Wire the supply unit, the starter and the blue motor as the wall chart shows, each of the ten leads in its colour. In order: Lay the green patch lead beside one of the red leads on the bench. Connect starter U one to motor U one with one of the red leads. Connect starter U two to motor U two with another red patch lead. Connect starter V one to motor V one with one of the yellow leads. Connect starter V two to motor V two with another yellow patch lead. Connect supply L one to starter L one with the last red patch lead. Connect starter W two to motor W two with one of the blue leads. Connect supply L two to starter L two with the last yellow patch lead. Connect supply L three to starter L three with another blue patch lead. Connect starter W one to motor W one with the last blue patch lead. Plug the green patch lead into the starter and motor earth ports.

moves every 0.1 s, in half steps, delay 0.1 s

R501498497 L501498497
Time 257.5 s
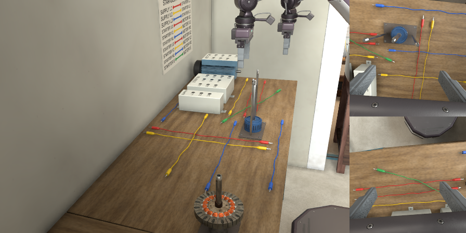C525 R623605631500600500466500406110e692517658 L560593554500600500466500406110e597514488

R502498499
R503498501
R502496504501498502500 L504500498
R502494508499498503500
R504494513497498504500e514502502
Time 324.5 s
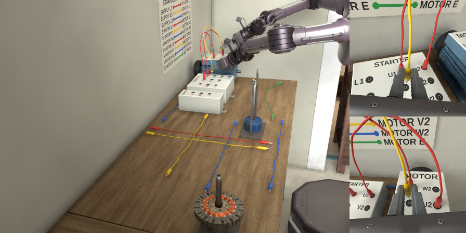C525 R558618712414549515517500598011e687562729 L541632666433549556564499577011e595572552

hold
hold
hold
R503502496 L503504496
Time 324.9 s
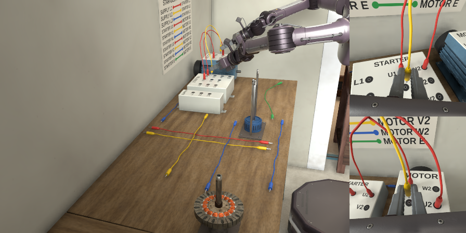C525 R558619712414549515517500598011e687562729 L541633666433549556564499577011e595572553

R503510496501500497500 L503510496
R501516497500500496500 L501516497497500499500
R501516497500500496500 L500516496
R501516497 L503516496
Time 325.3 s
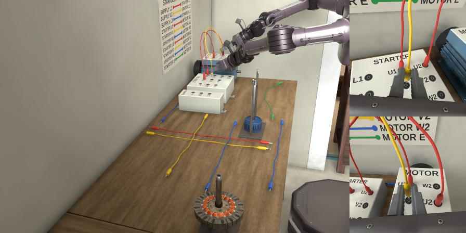C525 R558621712415551515517500598011e686563729 L541635666434550556564500577011e595573553

R502516495 L503516496
R503514496 L503516496
R501512497 L501514497
R501508497
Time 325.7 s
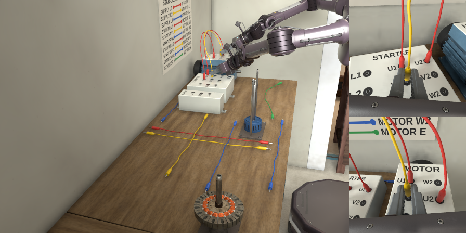C525 R558625711416552515517500598011e685564728 L541639666433550555564500577011e595575554

hold
R504502498
hold
R504504498499500498500 L503504496
R504512498 L503512496
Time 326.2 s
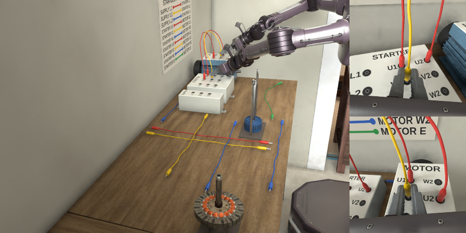C525 R558625711415551515517500598011e685564728 L541639666433550555564500577011e595575554

R505522497 L503524496
R505536497 L503534496
R505540497 L505536496
R505542497 L505536496
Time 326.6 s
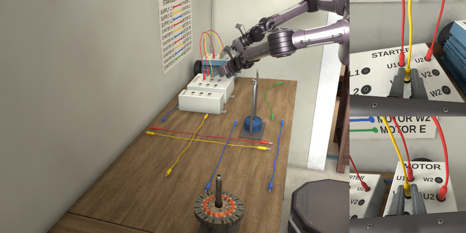C525 R558627711415550515518500598011e684566728 L541641666433548556564500577011e595577555

R505542497 L503536496
hold
R507532496 L505528496
R505524497 L503520496
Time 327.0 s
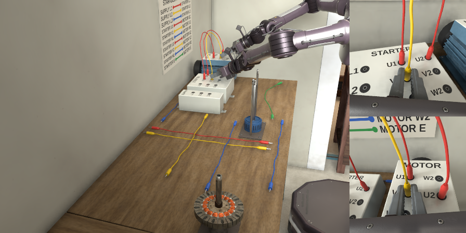C525 R558629711414548516518500598011e684567728 L541643666432547556564500577011e596578556

R505514497 L503512496
R505504497 L503504496
R505496497e496486500 L503496496
R505494497
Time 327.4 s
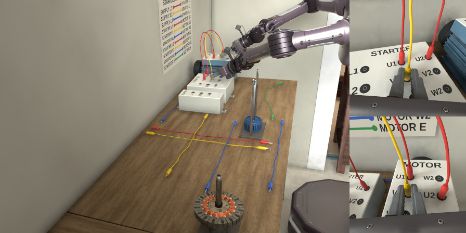C525 R558629711415551515518500598011e684566728 L541643666433549556564500577011e595577555

hold
hold
hold
R505494496500500500516 L503496496500500500516
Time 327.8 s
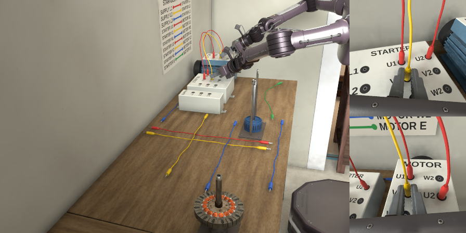C525 R558629712416552515517500598011e684565728 L541643666434550555564500577011e595576555

R505496496
L503498496
R505498496
hold
R504494498 L502498495
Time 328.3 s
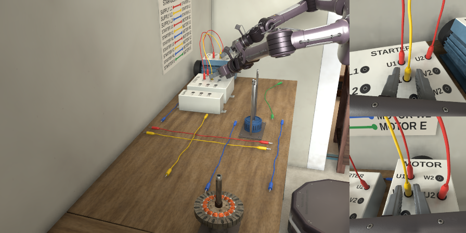C525 R558629711416552515517500599026e684565728 L541642666434550556564500577027e595576555

R510486497501498497500 L505490488499502498500
R521478497501494493500 L513478476496506497500
R540470496501484484500 L517470449488514490500
R560466495501474475500 L516468423480524486500
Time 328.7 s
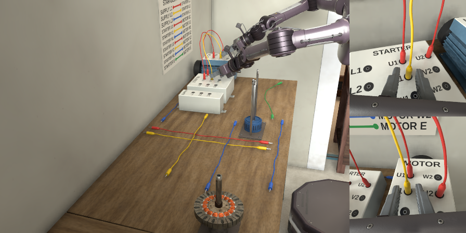C525 R560626711417554513515499599027e687563729 L543640663435552556566500575027e595575551

R567468496505468469500 L512470407472532483500
R565474497507462463500 L509478404467536483500
R560480500510460462500 L503482405463536484500
R557484503515460462500 L499486407463536487500e508448476
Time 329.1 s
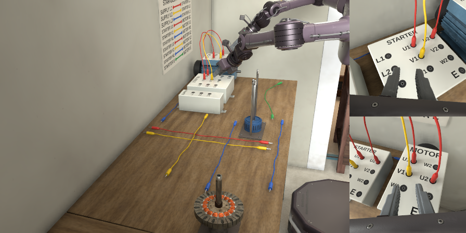C525 R574620711429571497491496600027e695557730 L545634645454569556581505559027e596564536

R555486504518460464500 L496486406461538493500e508446489
R555486502521458465500e471460485 L496488406460540495500
R554486500524458468500 L496490411462540499500
R550484502526460472500 L494488414462538503500
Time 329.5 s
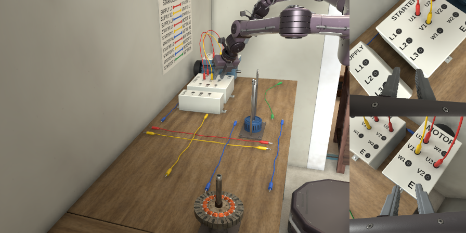C525 R585617712453588489460490591027e693550729 L544632626474586544594513531027e598553531

R543490501526464476500 L495492422465534506500
R535492503522470481500 L496492437471530505500
R525496501516478488500 L497496457480520505500
R515496499510486493500 L498496474488512503500
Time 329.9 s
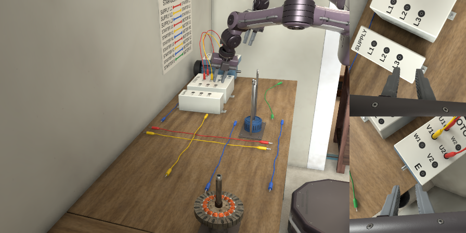C525 R595615713471596496435484574027e688543726 L543630609480594527598521501027e600546531

R509498500
hold
hold
hold
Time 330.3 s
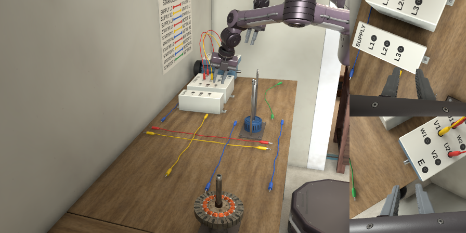C525 R596614713475597498430483569027e688542725 L543630606480595524597522495027e600544531

R501500497502500499500 L503500496
R503508496e491506495 L503510496e496512506
R504522498e494522496 L502524499e497526508
R502532499e495534498 L502532499e497536508
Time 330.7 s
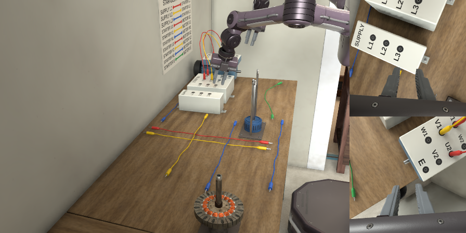C525 R597616713475597499430483569027e687542725 L543632606480595523597522495027e600545531

R500528500e492532497 L500526500e498532505
R502516499 L502516499e498520505
hold
hold
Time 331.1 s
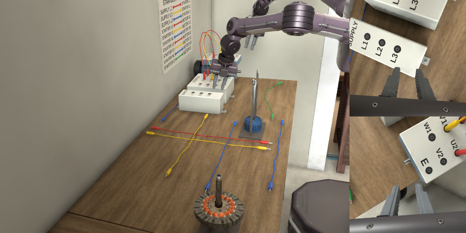C525 R596622713475597499430483569027e687549725 L543637606480595524597522495027e600551531

hold
hold
hold
B500503500
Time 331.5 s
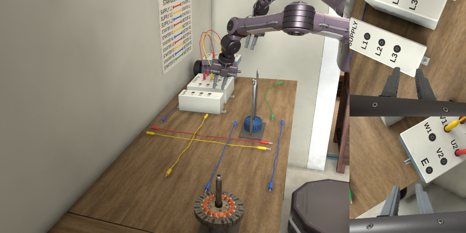C525 R596621713475597499430483569027e687549725 L543637606480595524597522495027e600551531

B500510500
B499520500
B499530500
R499494489 B499539501
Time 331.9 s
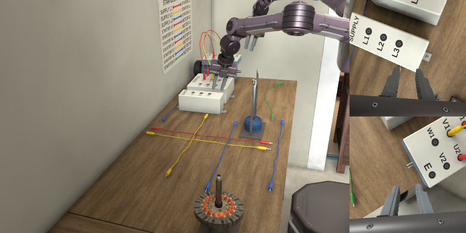C525 R595622708475597499430483569027e686549721 L541637602480595523597522495027e599551527

B499547501
B499553501
L502498499 B499558501
B498561501
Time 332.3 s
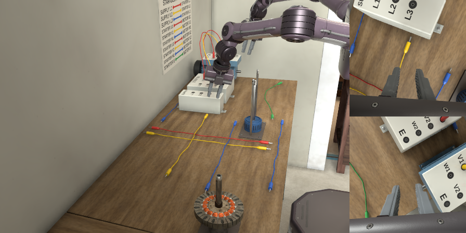C525 R587621687475597499430483569027e679548702 L534637580480595523597522495027e593551508

B498564501
B498565501
B498565502
B498564502
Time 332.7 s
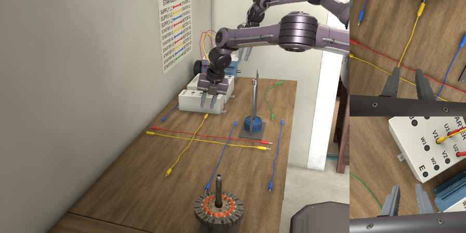C525 R578621660475597499430483569027e670549676 L525637553480595523597522496027e584551481

B499561501
B499555500
B499549501
B499542501
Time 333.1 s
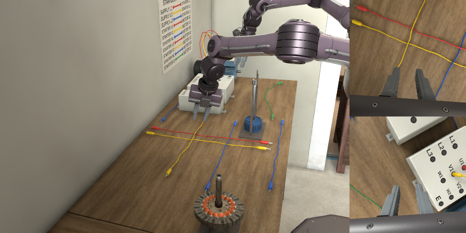C525 R569621634475597499429482569027e661549650 L516637527480595524598522496027e576551456

B499535501
B499526500
B500516500
B500507500
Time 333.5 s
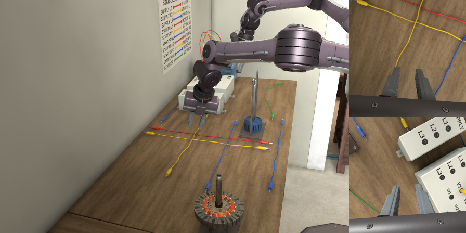C525 R565621620475597499429482568027e656549635 L512637513480595524598522496027e571551440

hold
hold
hold
hold
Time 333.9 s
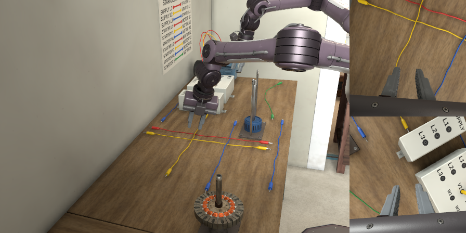C525 R565622621475597499429483569027e655549634 L512637514480595523597522496027e570551439

hold
R494502492503494496500 L496500493496504500500
R487506486505488493500 L492500488490508498500
R472514478511478486500 L483500479480516496500
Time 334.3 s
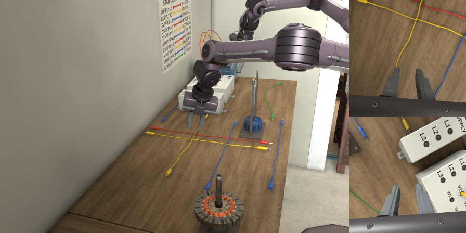C525 R564622619477597499427483566027e654548633 L511637512480596521597522494027e570551439

R458520469517466480500 L473502468471522496500
R448526458524460477500 L466504463466526499500
R444528454527458478500 L465506459464528500500
R444530454529458481500 L466506459463528502500
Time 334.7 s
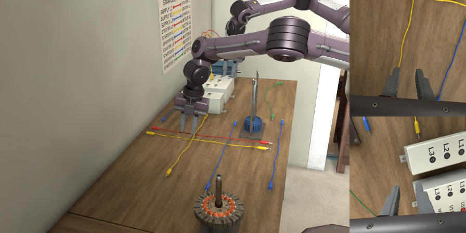C525 R553627613491599509410488543027e635545622 L505638506484599503595516473027e569548451

R447532455531458482500 L467508460462528503500
R447536455533458486500 L467512460462526505500
R444540454532458489500 L465516461462526510500
R444548454533460490500 L466524463463524511500e498542555
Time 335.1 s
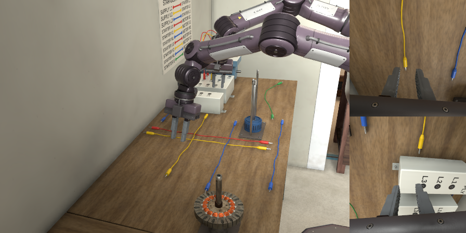C525 R541635603497595530401494510027e615547599 L496641497480596479587507451027e568549467

R447556455533460495500 L469532464466522512500
R457558463528468498500 L476540469472518511500
R471556476521478501500 L486542480480514510500e494552521
R487544486512488501500 L495536489489508505500
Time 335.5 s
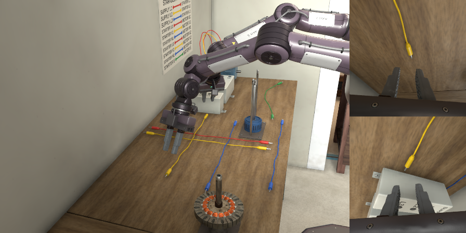C525 R529647594492587549401500483027e604558577 L489648490468587462577501437027e568556476

R498528496 L501524493
R503512501501498502500 L503510501
hold
hold
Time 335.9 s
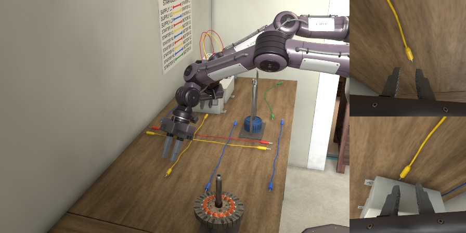C525 R528653593489585552402500479027e603565572 L489653489466585460576500435027e567562477

hold
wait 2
R506498504
R510498506 L507496501498500501500
hold
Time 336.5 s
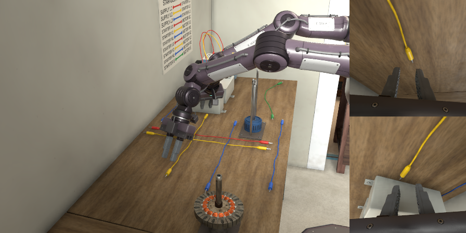C525 R528653593489585552402500479027e603565572 L489653489466585460576500435027e567562477

hold
hold
R504506503500498500506 L504506498500502500500
R504516503500496500500 L502514499
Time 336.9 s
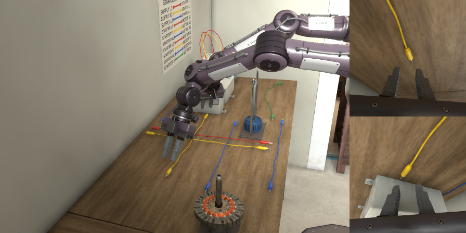C525 R528653593489585552402500479027e603564573 L489653490466585460576500435027e567562477

R503526505500492500500 L501522497500504500500
R502530508500490500500 L502528499501506502500e496530495
R502530508500492500500e499532507 L504532498500506500500e496536495
R503532505500494500500 L502530499500504500500e500532509
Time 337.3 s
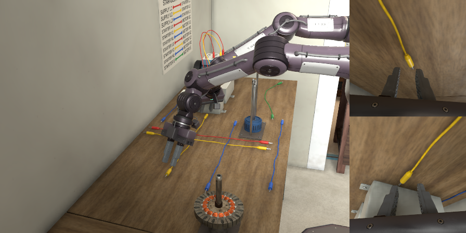C525 R528659594486585551404500473033e603566574 L489659489464585461574500432027e566565476

R504530505500496500500 L502526499
R504522503 L503520501500502500500
R503514501499498503500 L504514500
R504508500 L504508500
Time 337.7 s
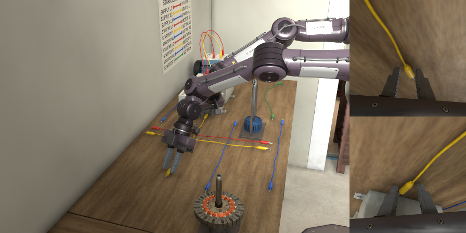C525 R527665595485585551404500471033e603571575 L488665489464585462572500431027e566569477

R505502502500500500500
L504500500
hold
hold
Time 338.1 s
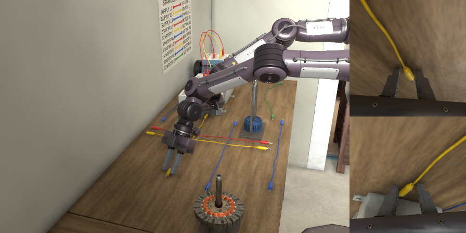C525 R528666595484585551404500470033e603572575 L488666489464585462572500431026e566570477

R505500502500500500467 L504500498500500500473
hold
hold
hold
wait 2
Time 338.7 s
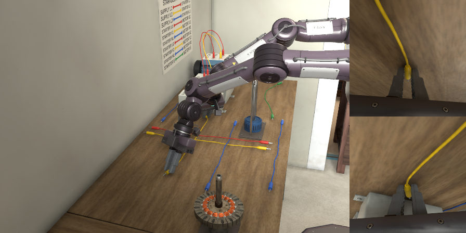C525 R528666595484585551404500470011e603572575 L488666489464585462572500431011e566570477

hold
hold
hold
hold
R505486497498500501500 L508486503
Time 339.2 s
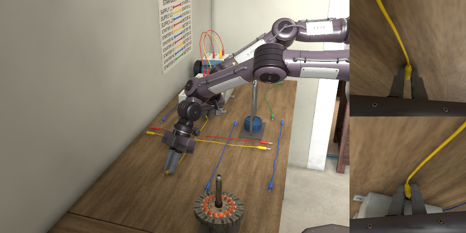C525 R528666595484585551404500470011e603572575 L488666489464585462572500431011e566570477

R508466494496504500500 L514468511504498498500
R514432493487512502500 L524438526510494493500
R522404491478520504500 L536416538516490488500
R530386497468528507500 L543404548523486484500
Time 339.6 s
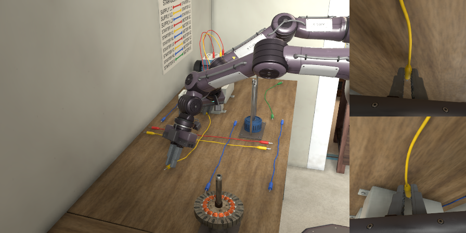C525 R528659593486587548403498474011e603565579 L490659492466587464573501432011e566565475

R530382503461536510500 L547404555531482481500
R528382506458540514500 L547408559534480479500
R529386508458542518500e556436573 L547414559535480481500e510456493
R529390510460546522500 L545418556538478482500e514450487
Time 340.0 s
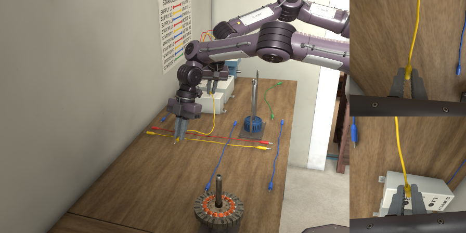C525 R534633593487596526401486501011e612549596 L499639504482596481581504442011e567553470

R529392508461546526500 L544420554539478483500
R527396509466546530500e579468570 L544424554539478485500
R525402510468546531500e581472561 L543428552538480486500e507478459
R523416506474542528500 L537438544535482490500e507482459
